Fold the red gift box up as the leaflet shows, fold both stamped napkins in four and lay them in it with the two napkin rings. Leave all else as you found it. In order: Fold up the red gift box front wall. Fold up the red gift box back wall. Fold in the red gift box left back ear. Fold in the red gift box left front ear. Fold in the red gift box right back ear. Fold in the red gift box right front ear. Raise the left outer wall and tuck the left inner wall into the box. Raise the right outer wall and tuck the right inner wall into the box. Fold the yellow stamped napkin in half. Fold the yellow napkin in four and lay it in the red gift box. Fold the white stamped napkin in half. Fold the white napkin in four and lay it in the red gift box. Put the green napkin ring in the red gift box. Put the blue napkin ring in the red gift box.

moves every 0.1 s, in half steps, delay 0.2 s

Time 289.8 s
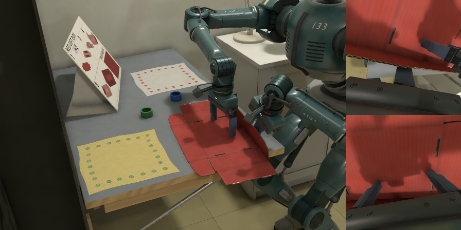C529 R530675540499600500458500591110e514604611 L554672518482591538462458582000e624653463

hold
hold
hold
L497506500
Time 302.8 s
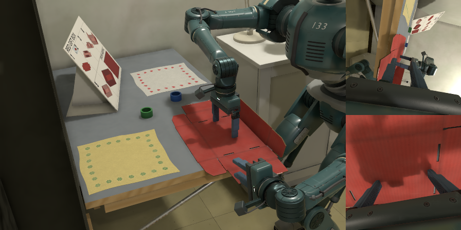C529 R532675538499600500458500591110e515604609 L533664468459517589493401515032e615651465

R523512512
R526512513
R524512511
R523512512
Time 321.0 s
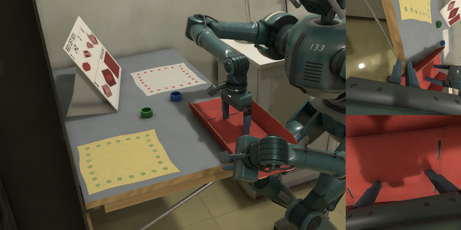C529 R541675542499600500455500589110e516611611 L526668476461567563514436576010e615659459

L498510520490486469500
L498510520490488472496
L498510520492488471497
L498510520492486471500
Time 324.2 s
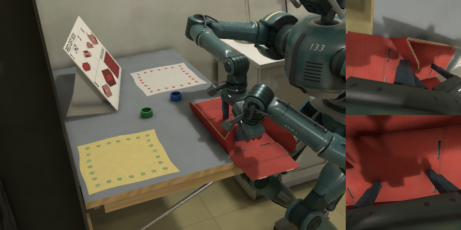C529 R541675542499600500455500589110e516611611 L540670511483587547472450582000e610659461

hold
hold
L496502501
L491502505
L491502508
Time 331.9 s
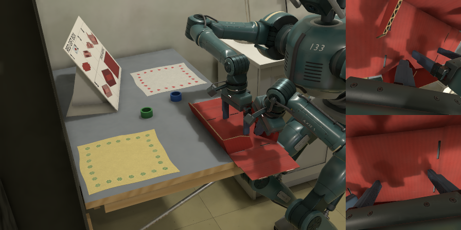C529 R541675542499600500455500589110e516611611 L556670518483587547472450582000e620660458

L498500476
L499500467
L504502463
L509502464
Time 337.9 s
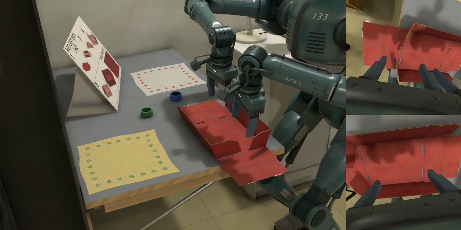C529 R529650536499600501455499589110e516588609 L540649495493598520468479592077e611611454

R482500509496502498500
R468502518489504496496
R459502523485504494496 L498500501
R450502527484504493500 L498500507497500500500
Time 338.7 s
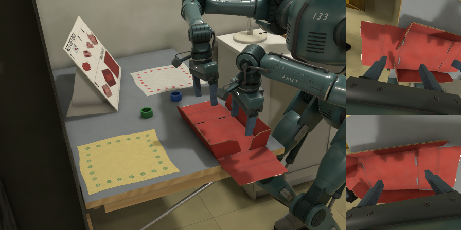C529 R516651543506599486459515590098e513592624 L540649498494598518468481593081e609611455

R446502528484506493496 L488504556485500494505
R447502527482504494500 L487506557485500494500
R446502528482504494496 L487512554485498494503
R446508526484506493500 L488532546489498496500
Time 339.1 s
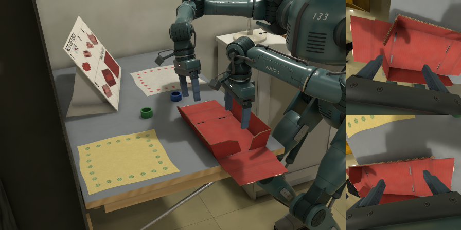C529 R503651550511595472465530589090e514598638 L537650511498600505467494594093e596609463

R445518521484506493496 L491552533
R449534513481502492500 L495564522
R457546507482500494496 L496564514e496524508
R471554503486500496500 L496558508
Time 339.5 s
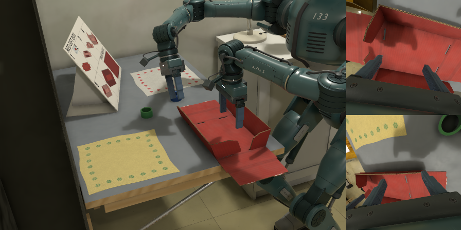C529 R492654555514591461469542586082e514602644 L535658518500600500466500594096e590611468

R486554499493502498496 L498552501
R497550500e502518499 L500546500
R506542501500500500496e503508503 L500536500
R507530502e501508502 L501528502
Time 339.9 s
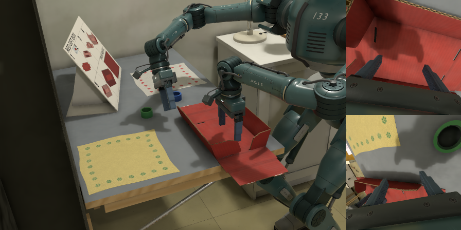C529 R487665555517587453471550582074e515610645 L534670519500600500466500594096e590617469

R506518501500500500496 L500522500
R503508500 L500516500
R500504500500500500496 L500512500
L500514500
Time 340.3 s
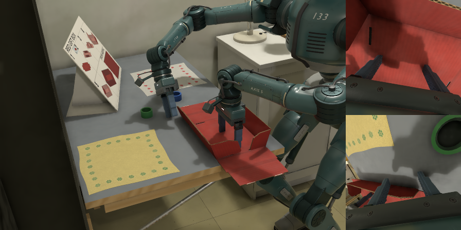C529 R488671555517587453471550582066e515612645 L534676520499600500466500594096e590620470

R499500498500500500496 L500514500
L500514500
R499500498500500500496
hold
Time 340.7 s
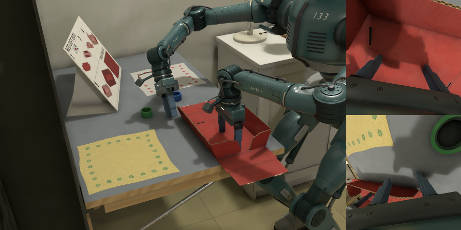C529 R488671555517587453471550582058e515612645 L534676519500600499466501594096e590620470

R500500500500500500496
hold
R499502498500500500496
R499502498
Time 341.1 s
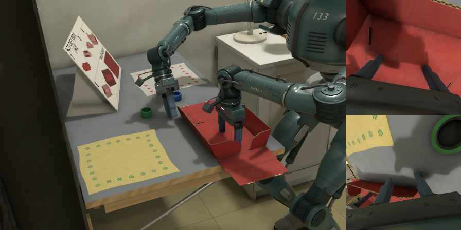C529 R488671555517587453471550582050e515612645 L534676519500600499466501594096e590620470

R500502500500500500496
hold
R499500498500500500496
hold
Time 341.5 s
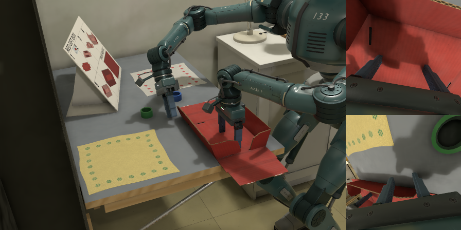C529 R488671555517587453471550581042e515612645 L534676519500600499466501594096e590620470

R499500498500500500496
R498502501
R498502501502500499496
hold
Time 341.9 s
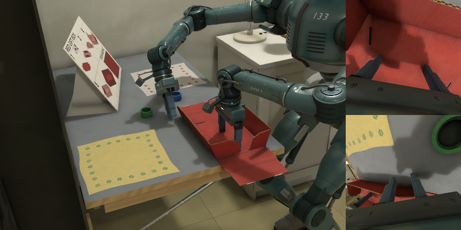C529 R488671555517587453471550581034e515612645 L534676519500600499466501594096e590620470

R499500498500500500496
hold
R499502498500500500496
hold
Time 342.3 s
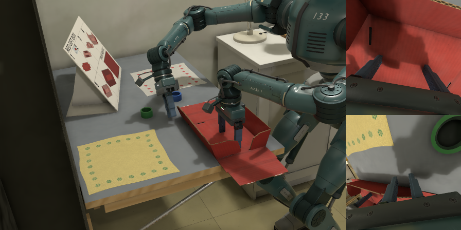C529 R488671555517587453471550582026e515612645 L534676519500600499466501594096e590620470

R500502500500500500496
hold
R499500498500500500496
hold
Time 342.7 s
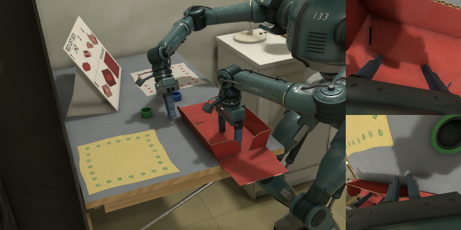C529 R488671556517587453471550582018e515612645 L534676519500600499466501594096e590620470

R499502498500500500496
hold
R498502501502500499497
hold
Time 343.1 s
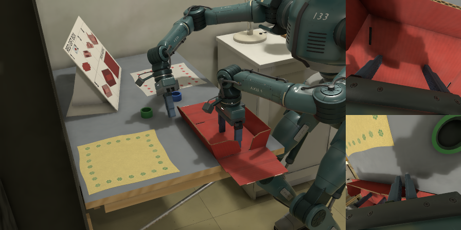C529 R488671555517587453471550582010e515612645 L534676519500600499466501594096e590620470

R499500498500500500495
R503502497
R506504498
R513506500
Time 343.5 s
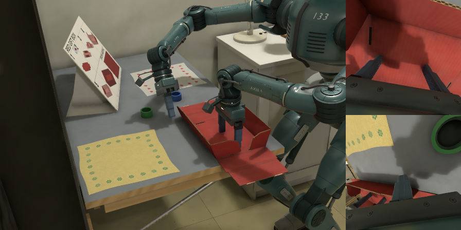C529 R489671555517587453471550582000e515612645 L534676519500600499466501594096e590620470

R521506504
R526504510
R525500515
R525496518
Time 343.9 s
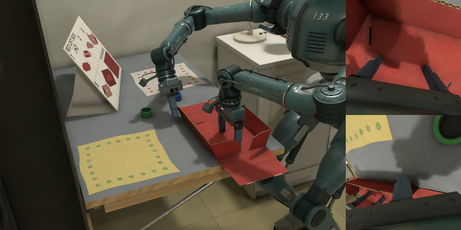C529 R493672556517587453471549582000e516612648 L534676519500600499466501594096e590620470

R528496516
R530496512
R533498506
R534496501
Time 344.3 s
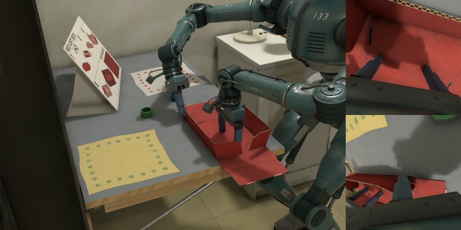C529 R499671560516587453471549582000e518611653 L534676519500600499466501594096e590620470

R533496496
R532498495
R531498490
R530498483
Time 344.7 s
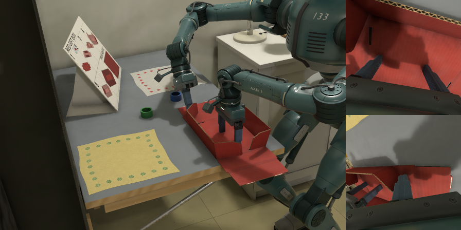C529 R506670559516587453471549582000e518611655 L534676520500600499466501594096e590620470

R529498479
R525500477499500498500
R523500474e492492481
R519502472e491494476
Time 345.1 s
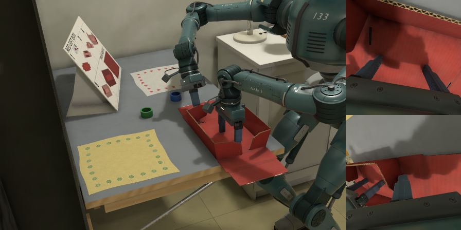C529 R512669556516587453471550582000e518611654 L534676520500600499466501594096e590620470

R515500470
R513502469
R509502467
R504502466
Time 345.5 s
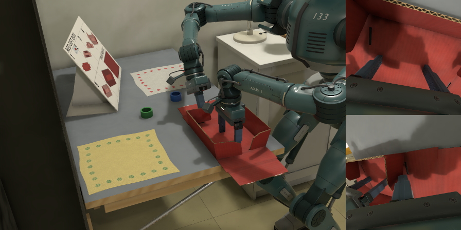C529 R516669549517587453471550582000e516610648 L534676520500600499466501594096e590620470

R496500467
R494500474
R496502483
R497502490
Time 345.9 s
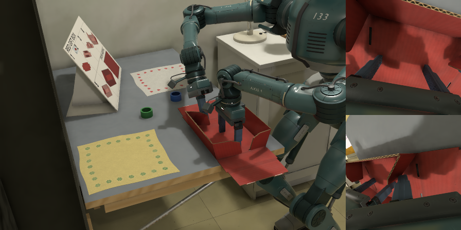C529 R516669543517587453471550582000e514610642 L534676520500600499466501594096e590620470

hold
hold
hold
R499502506
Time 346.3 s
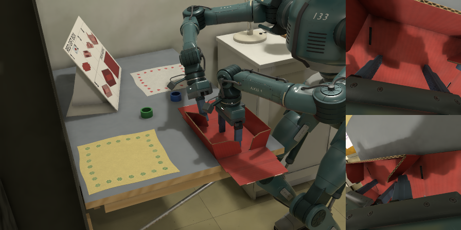C529 R516669542517587453471550582000e514611641 L534676520500600499466501594096e590620470

R502502512
R500502523
R500502531
R496502537
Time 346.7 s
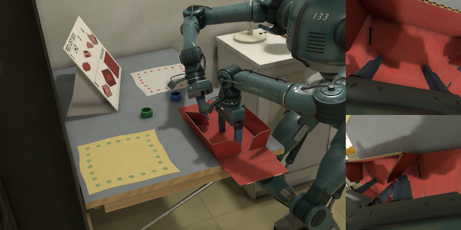C529 R516669544517587453471550582000e515611643 L534676520500600499466501594096e590620470

R491500536
R485500535
R480502532
R476502530
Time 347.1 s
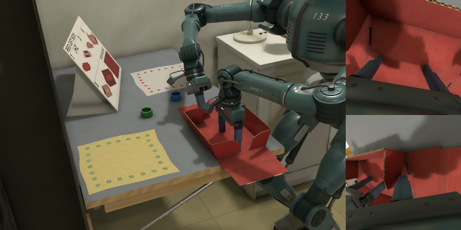C529 R515669552517587453471550582000e517610651 L534676520500600499466501594096e590620470

R471502528
R477502529
R489500534
R507498541
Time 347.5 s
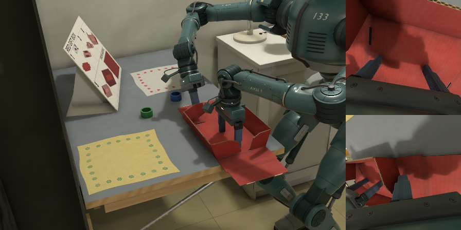C529 R510670558517587453471550582000e518611655 L534676520500600499466501594096e590620470

R519498546
R534498552502500496500e525490547
R547498555504500492500e529486551
R559498557504500489500
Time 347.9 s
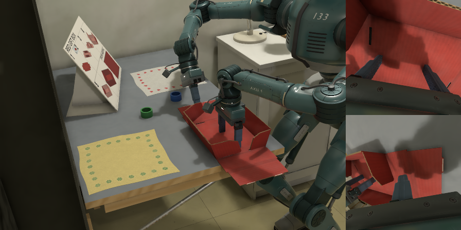C529 R514669569517587453471550582000e523609666 L534676519500600499466501594096e590620470

R567498557504500486500
R572502550504498489500
R576504539502498493500
R580504528502500496500
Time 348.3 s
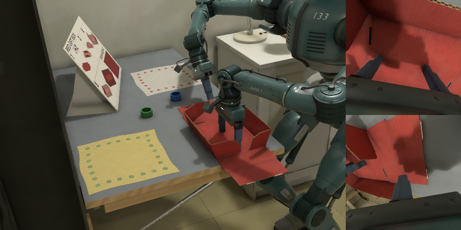C529 R528668581524586456475550583000e531608677 L534676519500600499466501594096e590620470

R577504515
R559506491
R540508467
R528508455
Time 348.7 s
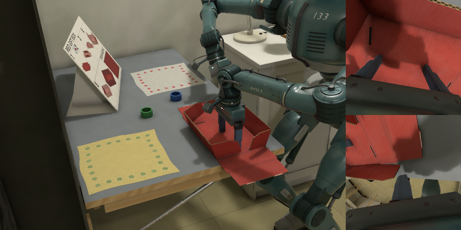C529 R542669585525586456476549584000e535608682 L534676519500600499466501594096e590620470

R520508455e462504456
R504508466e472502466
R487508477
R474506490
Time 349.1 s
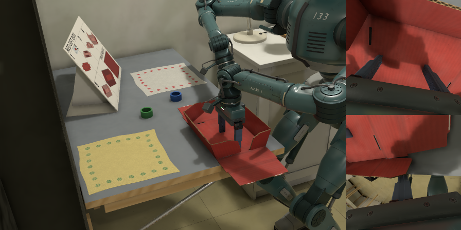C529 R548671575525586456476549583000e528610673 L534676519500600499466501594096e590620470

R468500498
R464498501
R465498498
R467498494
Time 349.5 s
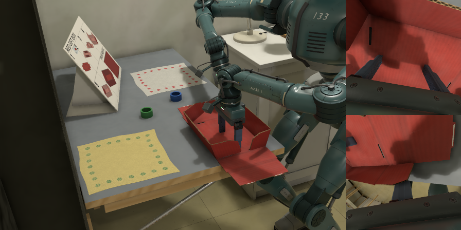C529 R542671574525586456476550583000e527610672 L534676519500600499466501594096e590620470

R468496490
R469496484
R471496480
R474498477
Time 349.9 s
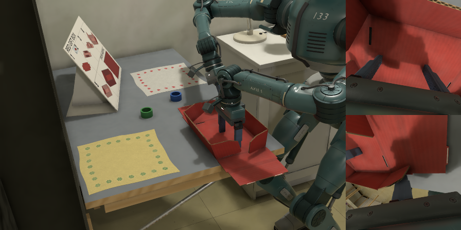C529 R536671573526586456476549583000e526610670 L534676519500600499466501594096e590620470

R475498476
R479498474
R483498470
R486498467
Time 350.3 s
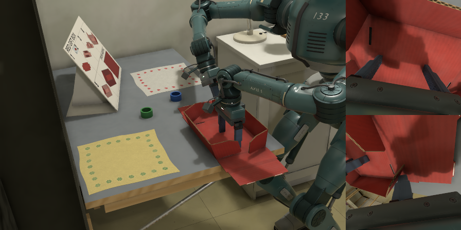C529 R530670567526586456476550583000e523611664 L534676519500600499466501594096e590620470

R491498466e484496467
R496500467e485494469
R501500466
R504502466
